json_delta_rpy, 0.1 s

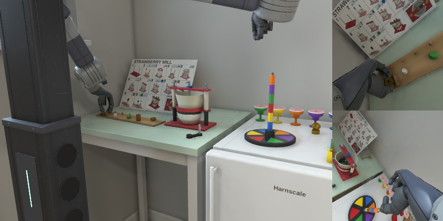R 544 -340 1204, 0 0 -100, 91 43 0, 21, tips 16 22 106, 17 72 108, 6 43 74, -10 40 66, -21 39 60. L 523 399 877, 0 -1 -100, -100 1 0, 19, tips 15 -29 124, 24 -62 125, 7 -65 125, -10 -40 63, -21 -39 57. Base. Camera -564 -655 1218, 82 53 -23, 53 -85 -3

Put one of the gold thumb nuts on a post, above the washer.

{"right": {"grip": 0.23}, "left": {"position": {"x": -0.3, "y": -2.2, "z": 8.8}, "grip": 0.04, "thumb": {"thumb_x": 0.0, "thumb_y": -1.3, "thumb_z": -0.3}, "middle": {"middle_x": -0.1, "middle_y": 1.0, "middle_z": 0.0}, "little": {"little_x": -0.3, "little_y": 0.0, "little_z": -1.1}}}
